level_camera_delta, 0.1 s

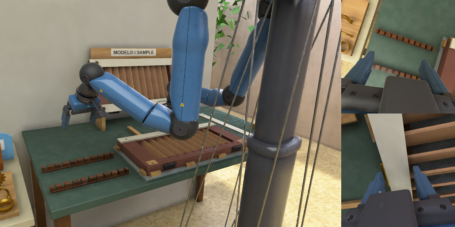R 32 507 1353, 0 100 0, 55 0 -84, 60. L -312 342 947, -34 85 40, 76 0 65, 94. Base. Camera 558, 2 30 96, 100 -5 0

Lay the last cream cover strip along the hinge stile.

R500481500500500500500 B500500500
